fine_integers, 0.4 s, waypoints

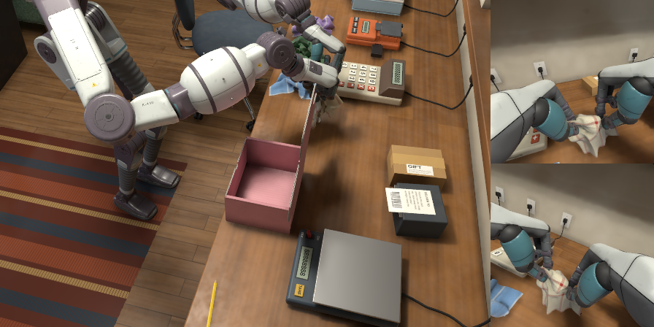R 776 4 877, 4 27 -96, 97 23 11, 0, tips 19 44 153, 25 63 155, 9 56 79. L 768 82 878, 20 -42 -89, -97 -22 -12, 0, tips 20 -45 154, 25 -65 155, 9 -56 78. Base. Camera 1005 -1024 1743, -28 60 -75, 91 42 0
77650,443,87707,-18311,-23566,-3668,0,1891,4430,15309,2521,6332,15475,873,5571,7875,76758,8221,87798,22126,-18273,6406,0,2045,-4524,15412,2487,-6470,15512,899,-5611,7801,0,0,0

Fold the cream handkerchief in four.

78059,671,87146,-18614,-24633,-6946,13,2298,6446,14701,2929,4151,14544,875,5541,7903,77270,8031,87313,22531,-20174,8857,0,2310,-6704,14675,2856,-4391,14659,897,-5613,7791,0,-7,1
